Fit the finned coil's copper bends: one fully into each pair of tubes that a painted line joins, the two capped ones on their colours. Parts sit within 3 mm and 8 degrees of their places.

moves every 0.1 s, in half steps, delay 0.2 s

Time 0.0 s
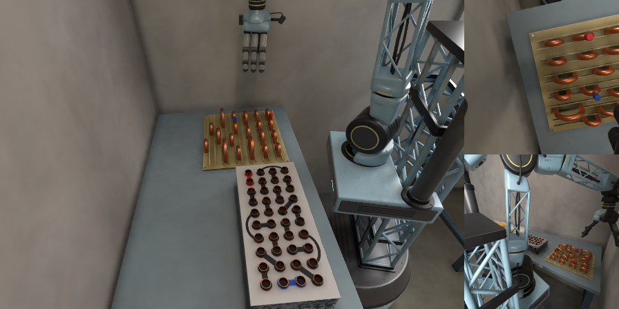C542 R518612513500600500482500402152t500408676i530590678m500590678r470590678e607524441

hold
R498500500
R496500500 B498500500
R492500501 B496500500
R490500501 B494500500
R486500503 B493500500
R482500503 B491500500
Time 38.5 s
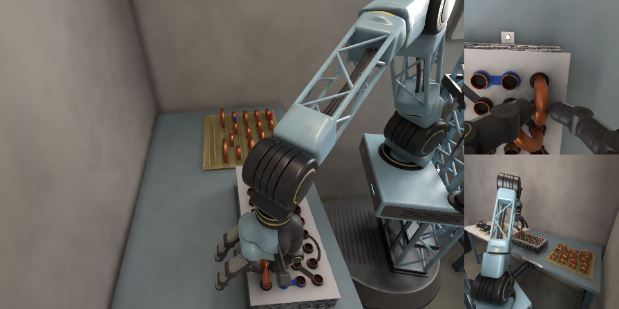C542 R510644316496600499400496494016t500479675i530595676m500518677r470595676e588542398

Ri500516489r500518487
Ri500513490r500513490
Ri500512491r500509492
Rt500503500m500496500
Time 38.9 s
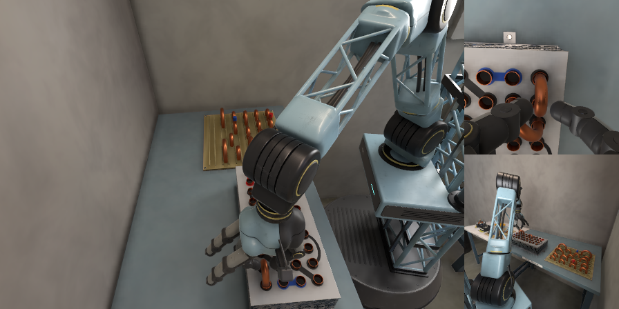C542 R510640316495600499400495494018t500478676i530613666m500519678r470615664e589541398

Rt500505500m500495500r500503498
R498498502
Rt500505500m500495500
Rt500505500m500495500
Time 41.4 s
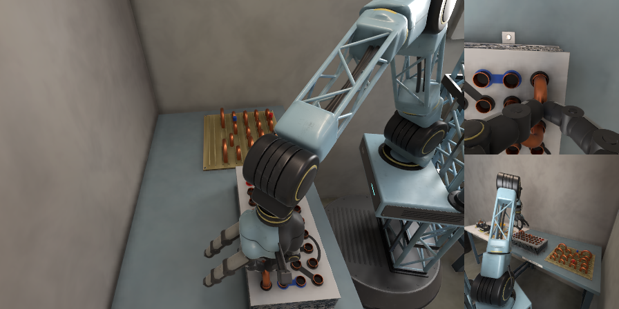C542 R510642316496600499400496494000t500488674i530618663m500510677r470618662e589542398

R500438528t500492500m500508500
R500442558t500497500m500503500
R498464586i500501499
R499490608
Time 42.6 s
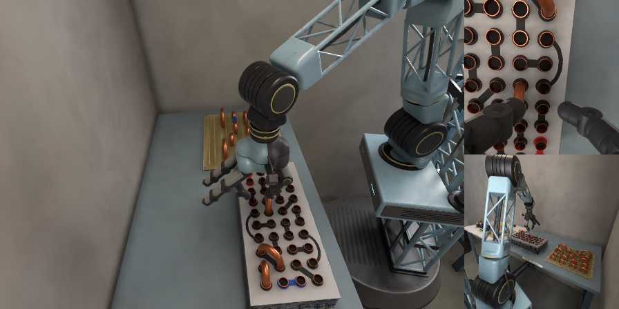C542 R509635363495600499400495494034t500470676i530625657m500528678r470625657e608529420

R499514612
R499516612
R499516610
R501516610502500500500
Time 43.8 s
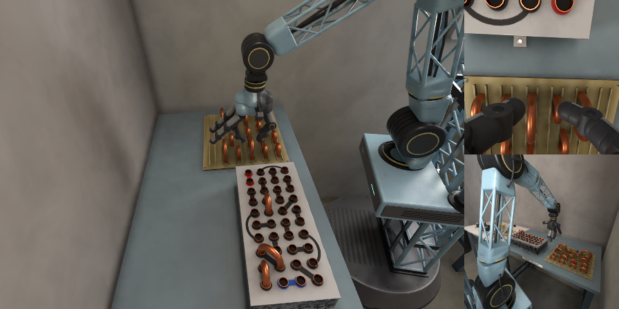C542 R508644431494600499400493493034t500470676i530625657m500528678r470625657e617526433

R501516610
R499520610
R499526608
R500540592
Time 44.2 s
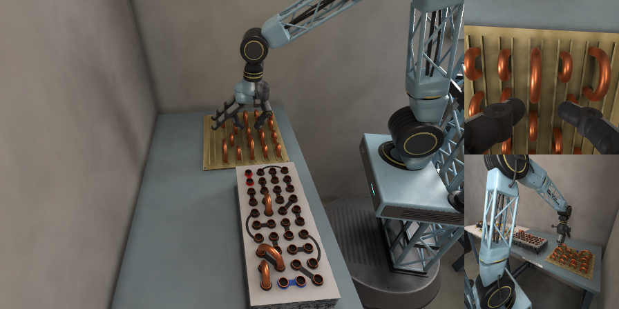C542 R508647454493600499400493493034t500470676i530625657m500528678r470625657e614527438

R499550568
R501550538
R499540516
R502522502
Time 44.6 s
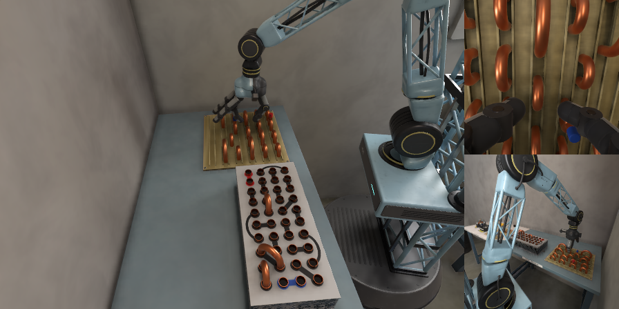C542 R507654470494600499400494493034t500470676i530625657m500528678r470625657e609529442

R500508498
R500500498
hold
hold
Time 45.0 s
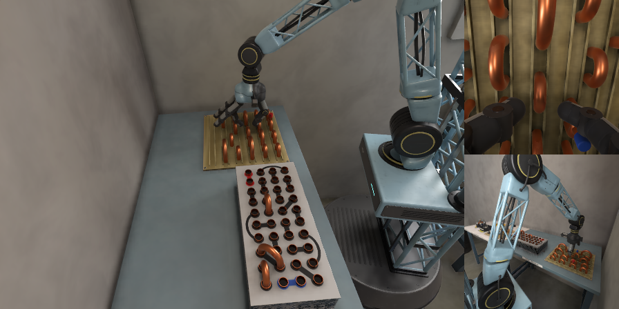C542 R508660472494600499400494493034t500470676i530625657m500528678r470625657e606530443

R500508500t500504500m500496500
R500522498t500505500m500495500
R500530498m500495500
R500526498t500505500m500495500
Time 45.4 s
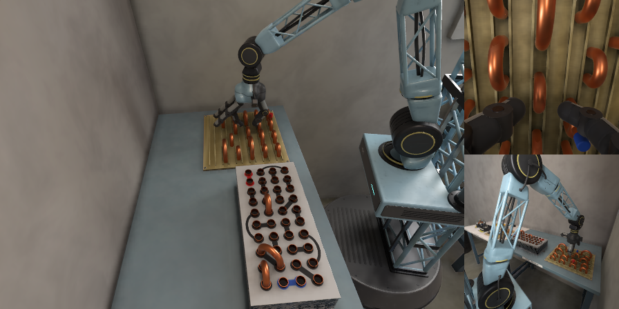C542 R507661472493600500400493493031t500472676i530625657m500526678r470625657e605530444

R500516500t500505500m500495500
Rt500505500m500495500
Rt500505500m500495500
Rt500505500m500495500
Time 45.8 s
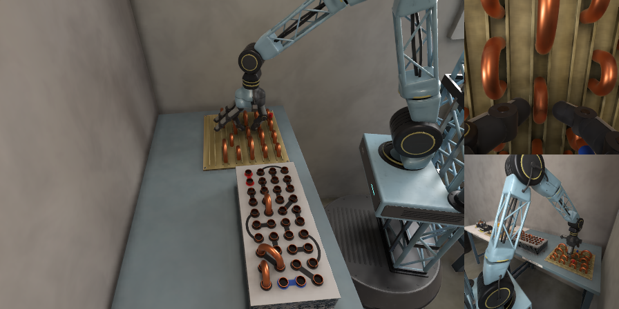C542 R507665472493600500400493493021t500477676i530625657m500521678r470625657e603531444

Rt500505500m500495500
Rt500501500m500498499
Rt500505498i500497503m500491496r500498502
Rt500509496i500493506m500483493r500494505
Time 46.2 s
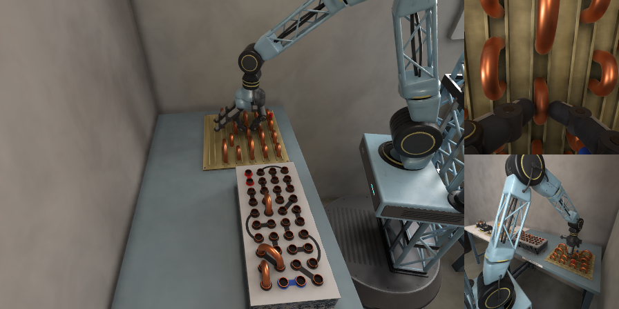C542 R507666472493600500400493493012t500481676i530625657m500517679r470625657e603531444

Rt500513494m500480491r500491508
Ri500492506r500491507
Rt500513495i500492506m500480492r500492506
R500492500i500492506r500492506
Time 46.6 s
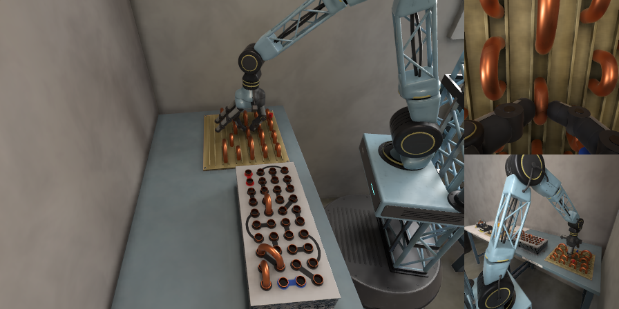C542 R507666472493600500400493493010t500482676i530620661m500515678r470620661e603531444

R500478500i500492505r500492505
R500450498i500492505m500480491r500492505
R500422494500502500500i500492505
R506406476500506500500i500492505r500493504
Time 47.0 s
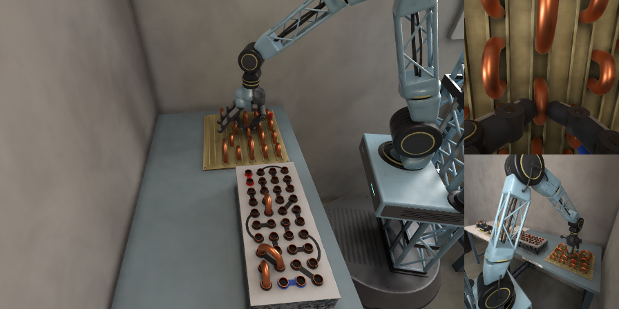C542 R507663472493600500400493493009t500482675i530609669m500515678r470609669e606530443

R509408453500508500500i500492505r500494503
R513426427500514500500
R514446407500520500500r500496502
R517466397500528498500i500499500r500496502
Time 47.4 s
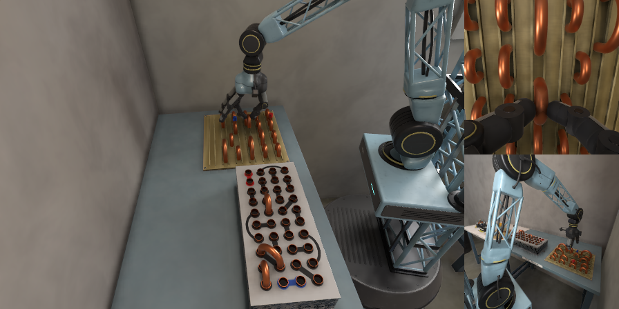C542 R508647467493600500400493497009t500482675i530601674m500515678r470602673e614527440

R517480393498534498500
R517490393498536498500
R517492397498538500500i500498501r500498501
R517492399500538500500
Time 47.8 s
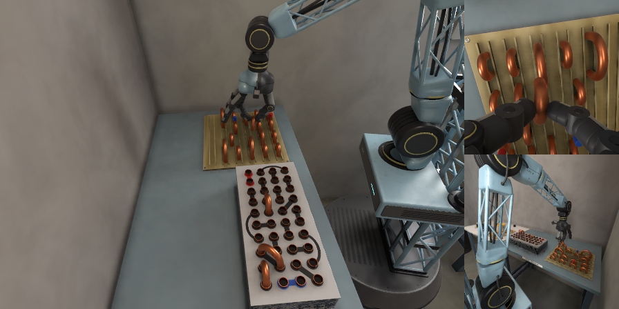C542 R512639447493600501401493515009t500482675i530598675m500515678r470597675e623525434

R519492401498538500500
R517492401498538498500
R517490401498540498500
R515492401498540500500
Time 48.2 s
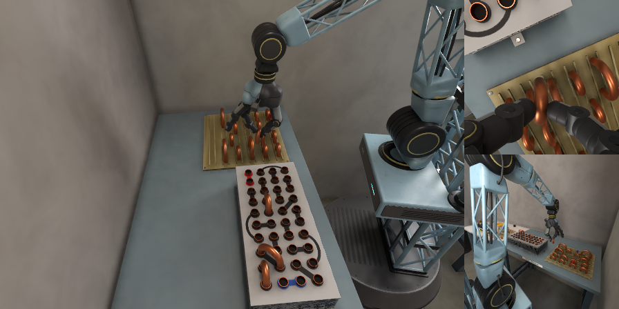C542 R515637426494600503409493541009t500482675i530596676m500515678r470596676e627525431

R517492401498538500500
R519492401498538500500
R517492401498538500500
R517492401500540500500
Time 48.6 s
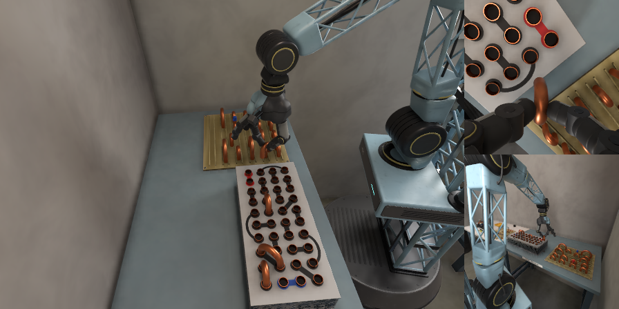C542 R519635406495600504424494565009t500482675i530596676m500515678r470596676e628524428

R517490401500540500500
R517492399498538500500
R515492401498538500500
R517492401498538500500
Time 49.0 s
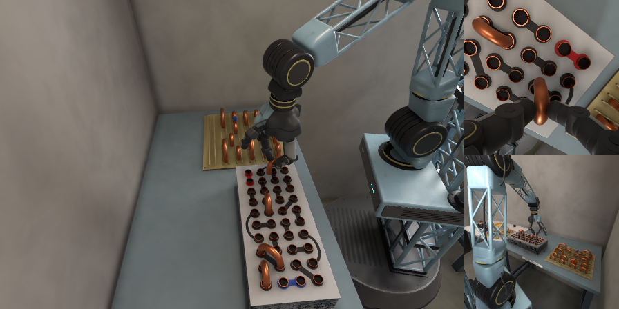C542 R523634385496600505445493583009t500482675i530596676m500515678r470596676e625525425

R517492397498540500500
R519492395498536500500
R517492391498532500500
R517496389498528500500
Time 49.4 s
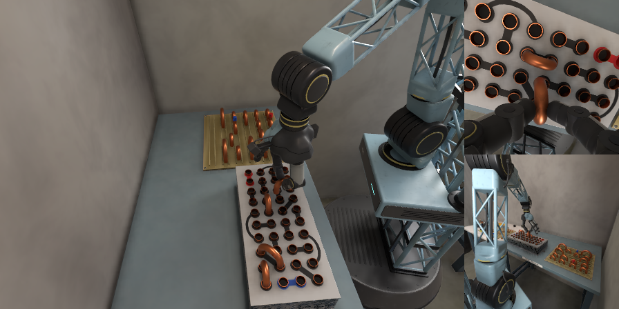C542 R526632365497600505470494595009t500482675i530596676m500515678r470596676e620526421

R517500389498522500500
R517516403498514500500
R513536427498508500500
R509544456
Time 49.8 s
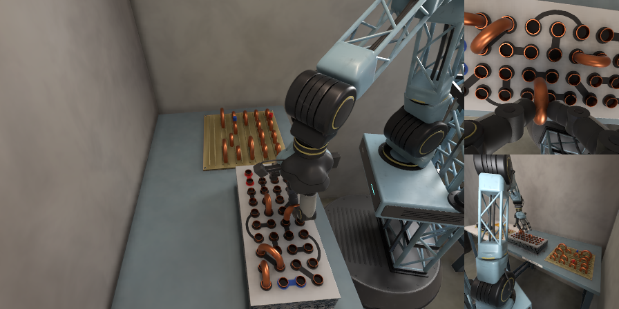C542 R530631342498600505489495599009t500482675i530596676m500515678r470596676e613529414

R503536482
R502522498500500500500
hold
hold
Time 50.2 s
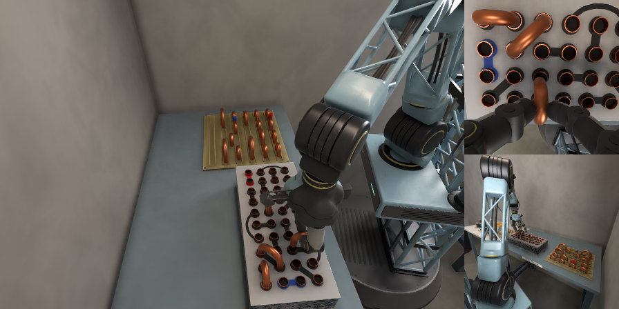C542 R532638331499600505493495600009t500482675i530596676m500515678r470596676e607531408

hold
hold
hold
R500500500t500516493m500475488
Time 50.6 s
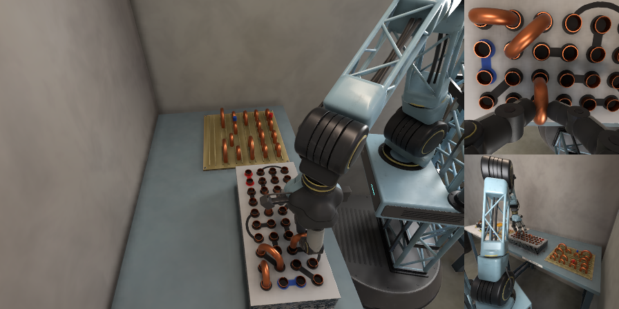C542 R532640331499600505493495600009t500482675i530596676m500515678r470596676e607531408

R500504500t500524488i500500499m500465480r500501499
R500510500502502500500t500525488m500463479r500500499
R500512500i500499500r500499500
R500512500502500500500t500525488
R500500500500500500500
hold
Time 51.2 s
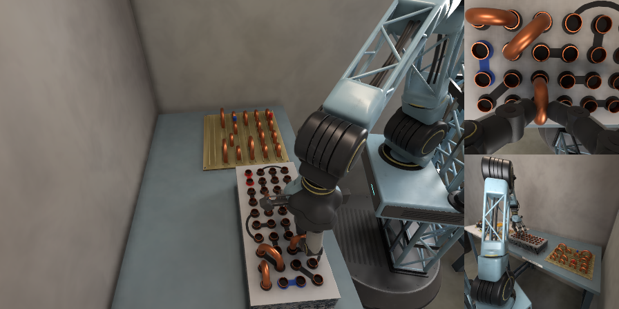C542 R532641331499600506494494600008t500483675i530595676m500514677r470595676e606532407

hold
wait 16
R498500502 B500500501
R498500506 B500500503
R495500508500502500500 B500500506
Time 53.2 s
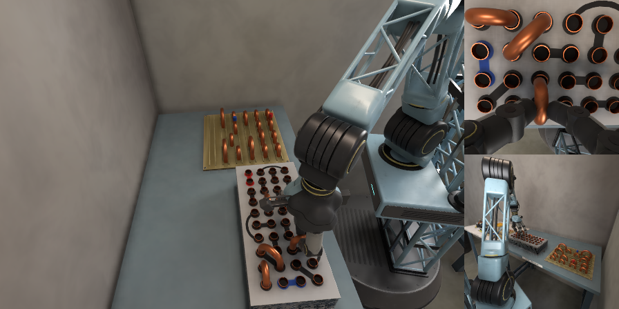C542 R532641331499600506494494600008t500483675i530595676m500515678r470595676e606532407

R495498508 B500500510
R491498509500502500500 B500500513
R489500515500504500500 B500500516
R485500521500506500500 B500500518
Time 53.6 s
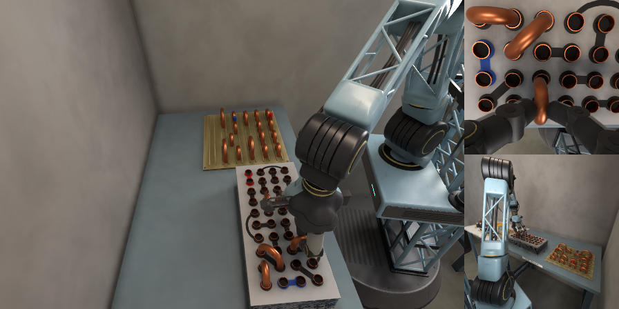C542 R533641331499600506493494600008t500483675i530595676m500515678r470595676e607532407

R482500525500506500500 B500500521
R478498529500506500500 B500500522
R476498534500506500500 B500500523
R471500538500508500500 B500500524
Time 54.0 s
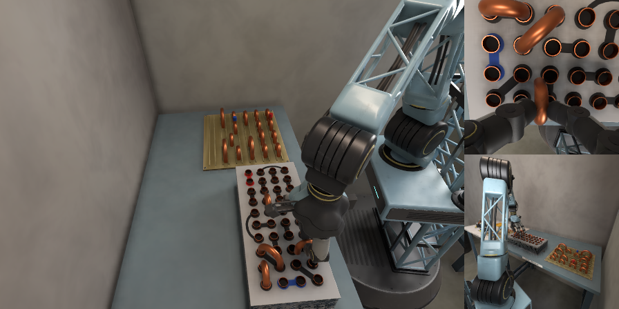C542 R534641328499600506492494599008t500483675i530595676m500515678r470595676e607532405

R471500540500508500500 B500500524
R469500540500510500500 B500500524
R469498540502510500500 B500500523
R469500540502510500500 B500500523
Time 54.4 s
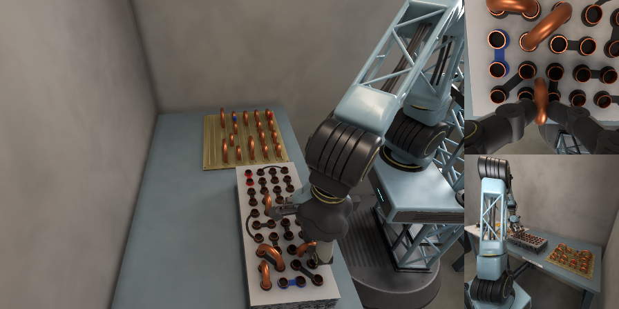C542 R536641327499600506490494599008t500483675i530595676m500515678r470595676e608531404

R471500538500508500500 B500500521
R471500538500508502500 B500500518
R472500536500508502500 B500500516
R474500532500508500500 B500500513
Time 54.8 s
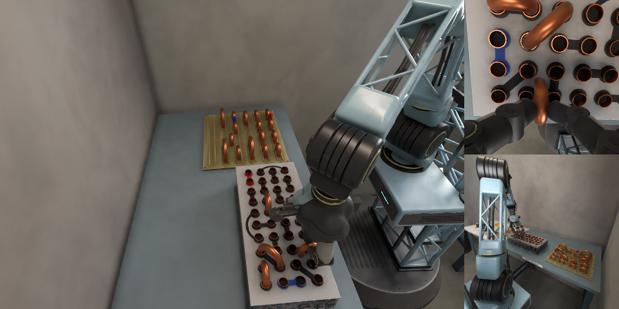C542 R536641327499600506490494599008t500483675i530595676m500515678r470595676e609531403

R478500529500506500500 B500500511
R482498525500504500500 B500500507
R487500519500504500500
R487500515500504500500
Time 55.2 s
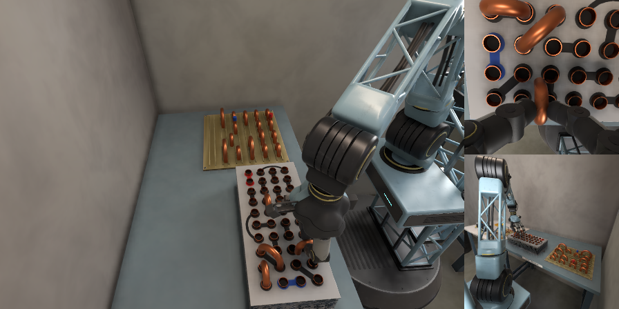C542 R534641328498600506492494599008t500483675i530595676m500515678r470595676e610531403

R489500513
R493498510500502500500
hold
hold
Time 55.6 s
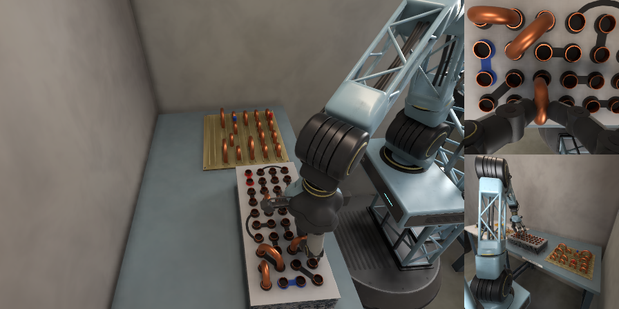C542 R532641331499600506493494600008t500483675i530595676m500515678r470595676e610531403

hold
hold
R502502500504500500500
R502506498506498498500
R502510498
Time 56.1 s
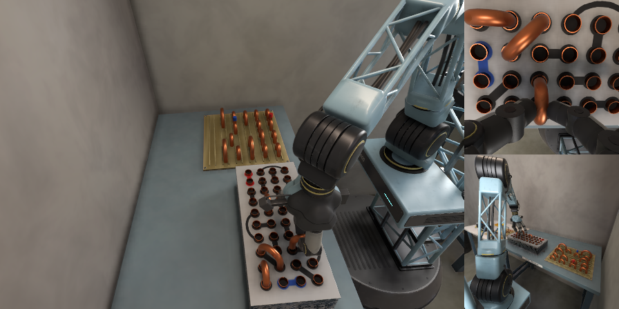C542 R532641332499600506494494600008t500483675i530595676m500515678r470595676e610531403

R500510500
R502510500
R502510500
R500512500
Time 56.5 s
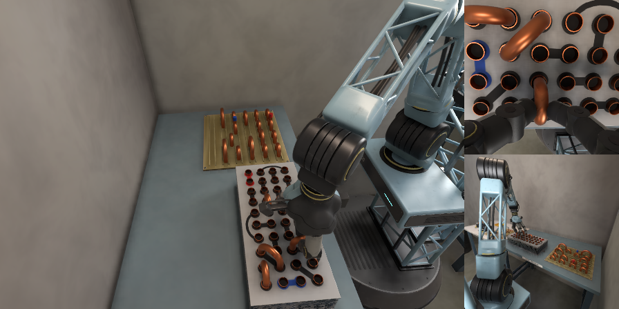C542 R532643332499600509493491599008t500483675i530595676m500515678r470595676e608531402

R500512500
R500516500
R500514500
R500512502
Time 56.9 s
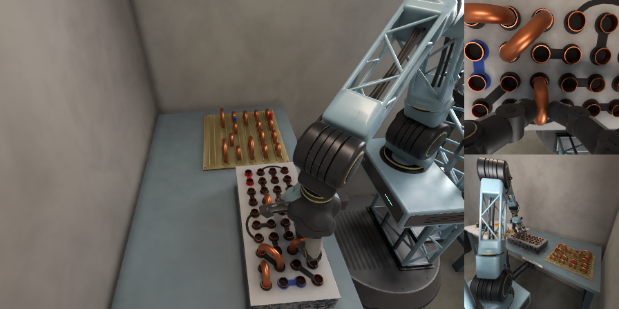C542 R532645331499600509493491599008t500483675i530595676m500515677r470595676e608531402

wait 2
R500504500t500517492m500473487
R500500500t500505498m500491497
Rt500499500m500500501
R500498500m500501500
R500486500t500499500
R500468504m500500499
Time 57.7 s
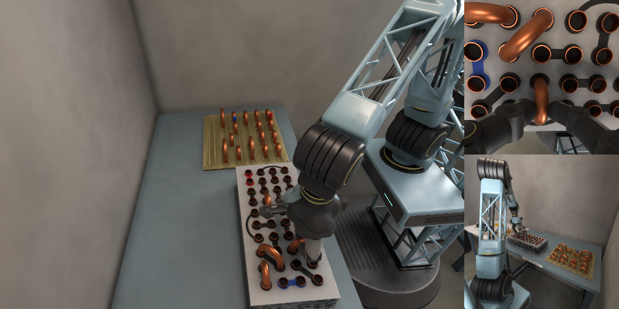C542 R532645331499600509493491599011t500482675i530595676m500516678r470595676e608532401

R499446522500498500500t500497500m500502499
R497436544500496500500t500493500i500511494m500507500r500511494
R495452574500490500500t500490500i500517491m500510500r500517491
R491476600500482500500i500517491r500517491
